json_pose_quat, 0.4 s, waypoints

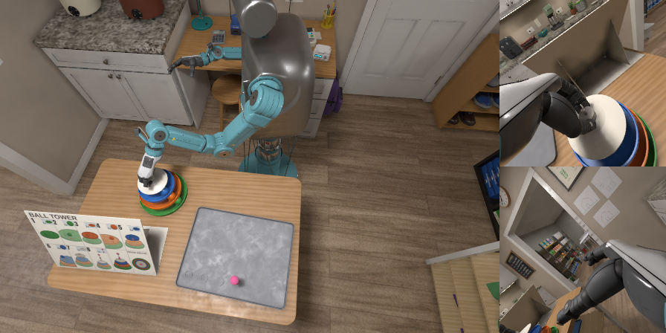R 428 -157 236, 34 94 0, 94 -34 3, 96, tips 15 -12 123, 21 106 124, 4 106 125. L 522 373 178, 22 -6 -97, -28 -96 -1, 21, tips 15 -27 124, 21 -64 125, 4 -64 125. Base. Camera 100 835 1075, 1 -48 -88, -100 4 -4
{"right": {"position": [0.428, -0.157, 0.236], "rotation": [0.396, -0.573, -0.415, -0.585], "gripper": 0.096, "thumb": [0.015, -0.012, 0.123], "index": [0.021, 0.106, 0.124], "middle": [0.004, 0.106, 0.125]}, "left": {"position": [0.522, 0.373, 0.178], "rotation": [0.014, 0.983, -0.143, 0.116], "gripper": 0.021, "thumb": [0.015, -0.027, 0.124], "index": [0.021, -0.064, 0.125], "middle": [0.004, -0.064, 0.125]}, "base": [0.000, 0.000, 0.000]}

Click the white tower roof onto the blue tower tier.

{"right": {"position": [0.429, -0.157, 0.237]}, "left": {"position": [0.523, 0.373, 0.166], "rotation": [0.019, 0.982, -0.143, 0.123], "gripper": 0.007, "thumb": [0.019, -0.052, 0.115], "index": [0.020, -0.048, 0.119], "middle": [0.005, -0.055, 0.122]}}
